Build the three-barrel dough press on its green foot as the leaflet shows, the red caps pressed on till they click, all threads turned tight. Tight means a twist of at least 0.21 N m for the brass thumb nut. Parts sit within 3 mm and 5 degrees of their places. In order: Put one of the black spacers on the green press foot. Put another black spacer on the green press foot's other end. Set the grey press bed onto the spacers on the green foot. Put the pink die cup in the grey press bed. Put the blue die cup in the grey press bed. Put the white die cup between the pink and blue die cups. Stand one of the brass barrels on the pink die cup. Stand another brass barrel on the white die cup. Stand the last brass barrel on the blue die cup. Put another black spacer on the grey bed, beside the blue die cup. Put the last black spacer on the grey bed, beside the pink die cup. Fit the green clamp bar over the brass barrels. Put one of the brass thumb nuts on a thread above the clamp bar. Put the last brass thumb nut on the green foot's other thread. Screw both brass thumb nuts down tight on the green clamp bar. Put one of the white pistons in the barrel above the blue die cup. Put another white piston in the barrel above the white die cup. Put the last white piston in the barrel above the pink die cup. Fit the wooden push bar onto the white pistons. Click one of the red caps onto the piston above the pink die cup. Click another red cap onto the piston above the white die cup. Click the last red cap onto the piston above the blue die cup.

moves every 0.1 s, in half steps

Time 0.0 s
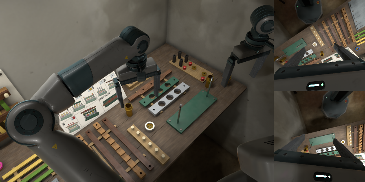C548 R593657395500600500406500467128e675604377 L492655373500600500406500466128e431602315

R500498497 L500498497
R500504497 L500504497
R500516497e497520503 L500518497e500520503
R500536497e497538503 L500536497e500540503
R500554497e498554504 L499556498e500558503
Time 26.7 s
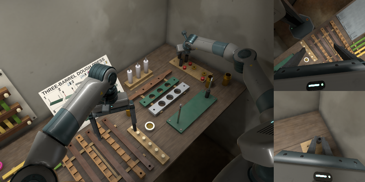C548 R563740549487580559598500521022e622671441 L469676349505598481403500475128e431626286

R500496497500500500490
R500496497500500500490
R500490497500500500490
R500466497
R500440497
R498426491
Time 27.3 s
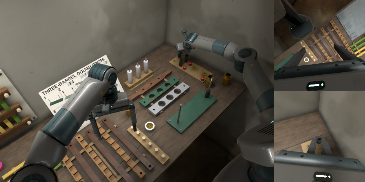C548 R563737549487580559598500521022e622669441 L469676350505598481403500475128e431626286

R495426481
R480438457
R465448427500498500500
R445456394e531444490
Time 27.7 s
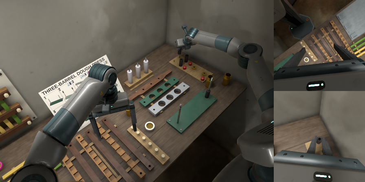C548 R561727544487579559598500521022e626662440 L469676349505598481403500475128e431626286

R433460371500496500500e528444490
R427462357499496498500e518446487
R426466356497494500500e507452489
R435472372
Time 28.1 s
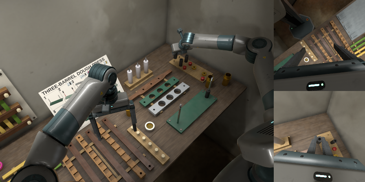C548 R550721524486579560597500523022e631653438 L469676349505598481403500475128e431626286

R447478396
R466486432
hold
R494496484500498500500
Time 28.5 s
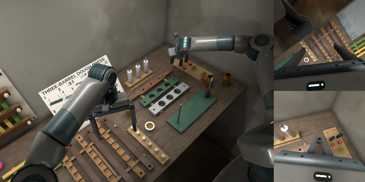C548 R543718511486580559597500524022e630649438 L469676349505598481403500475128e431626287

hold
hold
hold
B500501496
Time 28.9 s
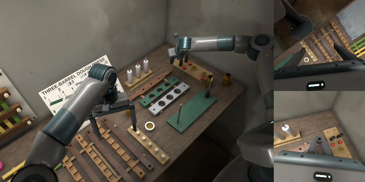C548 R543718510485580559597500525022e631649437 L469676349505598481403500475128e431626286

B500502483
B499505465
B498507449
B498509439
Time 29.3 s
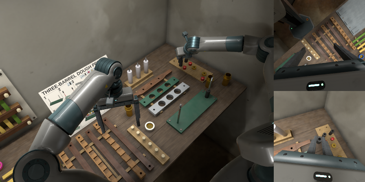C548 R562718512491580560599500516022e643649431 L474676358503598480401500484128e430626299

B499509435
B499509438
B499507448
B499505462
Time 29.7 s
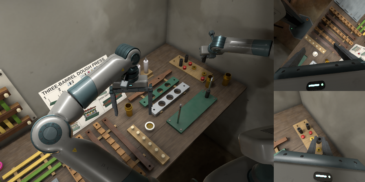C548 R599718510501580561600500499022e665649416 L486676374500598480400500501128e432626323

B499503480
hold
hold
hold
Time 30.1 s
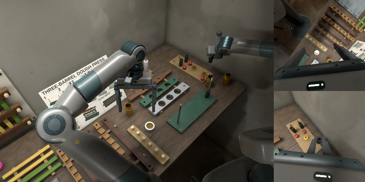C548 R606718508503580561600500495022e669649413 L488676377499598480400500505128e433626328

hold
hold
hold
hold
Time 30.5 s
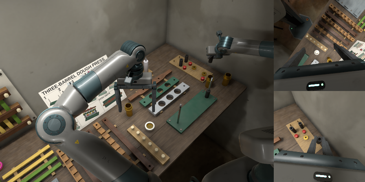C548 R606718508503580560600500495022e669649413 L488676377499598480400500505128e433626328

R481490471500488500500
R459480445500476500500
R434468409500460500500
R415460383500448500500e538478476
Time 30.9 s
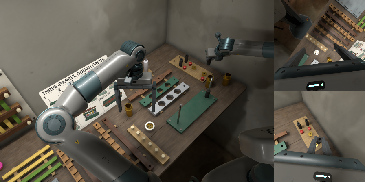C548 R600715500495579561600500509022e672648411 L488676377499598480400500505128e433626328

R403456365500442500500e536474475
R396454357500438500500e530476477
R394456354498436501500e523478481
R394456352497434500500e516478484
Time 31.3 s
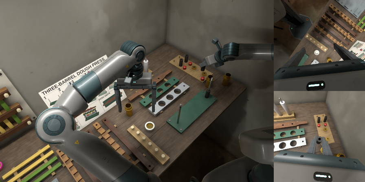C548 R583708478475579556591499541022e677643407 L488676377499598480400500505128e433626328

R395454350497434500500e507476486
R395454350498434501500e498476491
R396454347498434501500
R396454347498434501500
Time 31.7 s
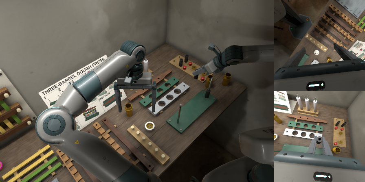C548 R567701454458579544571500570022e678639405 L488676377499598480400500505128e433626328

R396456347500434500500
R397456346500434500500e461478509
R399460345500434500500e452476511
R397462343498434501500e445478515
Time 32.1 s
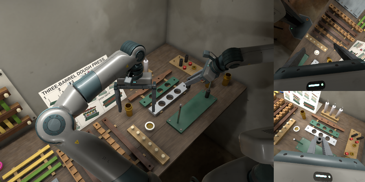C548 R551695430445580526542499591022e674635406 L488676377499598480400500505128e433626328

R401470348498436501500
R409478357498440501500
R426496384498450501500
R446508414498464501500
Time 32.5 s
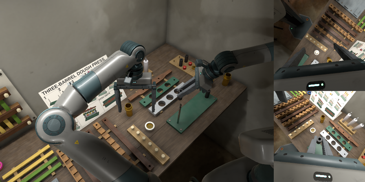C548 R537692409440580508512499599022e664633409 L488676377499598480400500505128e433626328

R469512448498478501500
hold
hold
hold
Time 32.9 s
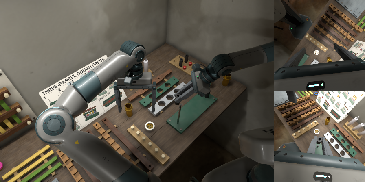C548 R534694404439579503505500600022e660635411 L488676377499598480400500505128e433626328

hold
hold
hold
hold
R503500500
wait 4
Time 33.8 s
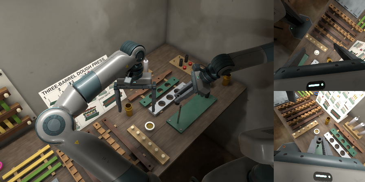C548 R535694405439579503505500600022e660635411 L488676377499598480400500505128e433626328

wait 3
R503498497
R509500498
R513500497
R516500497
R517500496
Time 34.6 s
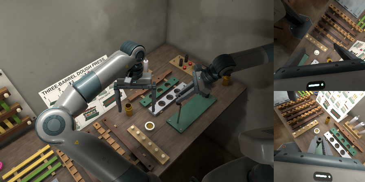C548 R536694404439579503505500600022e661635410 L488676377499598480400500505128e433626328

R517500496
R516502497
R514504498
R512506498
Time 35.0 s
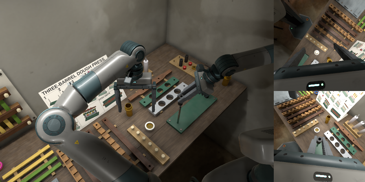C548 R539695404439579503505500600022e664636410 L488676377499598480400500505128e433626328

R509510498
R505512496e500502500
R503514497
R502514499
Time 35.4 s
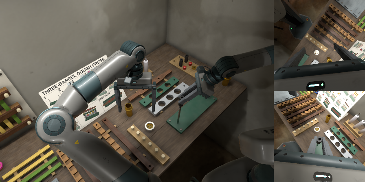C548 R539697404439579503505500600022e665637410 L488676377499598480400500505128e433626328

R502514499
R502514499
R500512497
R500512497
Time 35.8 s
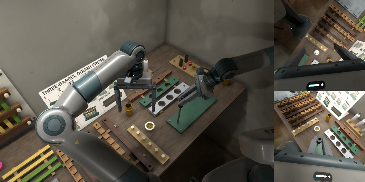C548 R539700404439579503505500600022e664638410 L488676377499598480400500505128e433626328

R500514497
R502514499
R502514499
R502514499
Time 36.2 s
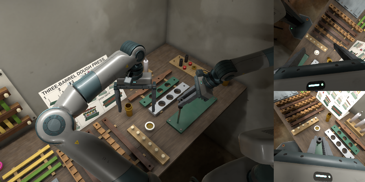C548 R539702404439579503505500600022e664639411 L488676377499598480400500505128e433626328

R502514499
R500512497
hold
hold
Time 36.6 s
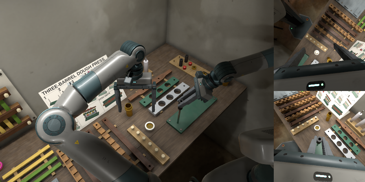C548 R539704404439579503505500600022e664640411 L488676377499598480400500505128e433626328

hold
hold
R502524499
R502550499
R502576499e491540518
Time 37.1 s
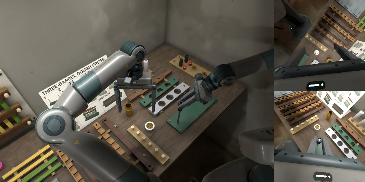C548 R539709404439579503505500600022e664642412 L488676377499598480400500505128e433626328

R502588499e487546519
R503594497
R502594496
R503594497
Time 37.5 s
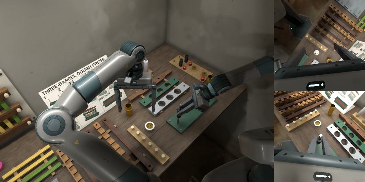C548 R539723404439579503505500600022e662650415 L488676377499598480400500505128e433626328

R502592499e487564519
R502584499
R500570497
R500546497
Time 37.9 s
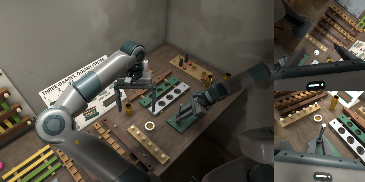C548 R539737404439579503505500600022e661659418 L488676377499598480400500505128e433626328

R500524497
hold
hold
hold
hold
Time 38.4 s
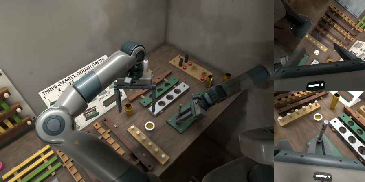C548 R539738404439579503505500600022e660662418 L488676377499598480400500505128e433626328

R503502497499500498540
R502504499500500500540
R502500499500500500534
R502492499
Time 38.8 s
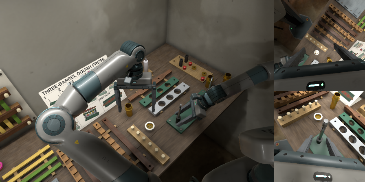C548 R539739404439579503505500600070e660662418 L488676377499598480400500505128e433626328

R500468497
R502442499e502454490
R503426500
R509426505500498497500
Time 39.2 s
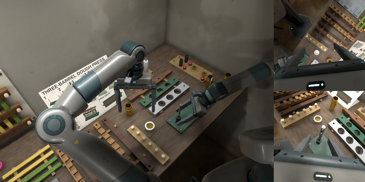C548 R539732404439579503506500600077e661657417 L488676377499598480400500505128e433626328

R527448519501490492500
R549472540500482484500
R572494565501472476500
R589506584501464470500
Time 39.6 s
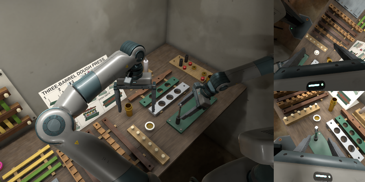C548 R545726410445584499498500600077e665651414 L488676377499598480400500505128e433626328

R588514596503458466500
R576518600506452464500
R545520598509450461500e433498523
R512522595512450458500
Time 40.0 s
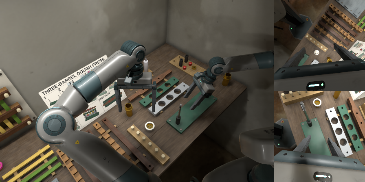C548 R558729426463592490474500596077e665653415 L488676377499598480400500505128e433626328

R469524591516450460500
R433526588519450461500
R403530581522452464500
R389534570523456465500
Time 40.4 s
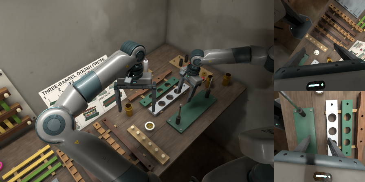C548 R550733441486599491449501586077e640652420 L488676377499598480400500505128e433626328

R399538554519464473500
R420540536516474482500
R451532520512484490500
R476518509
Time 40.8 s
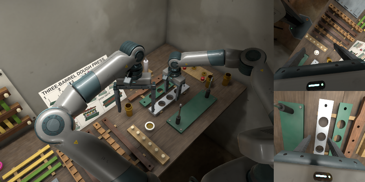C548 R536739448500600498435501576077e616655420 L488676377499598480400500505128e433626328

hold
hold
hold
hold
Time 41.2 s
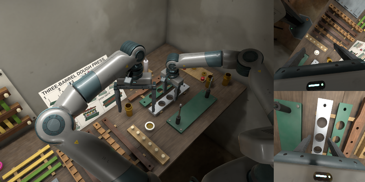C548 R535740448500600500434500575077e614655420 L488676377499598480400500505128e433626328

hold
hold
R502516499
R500534500
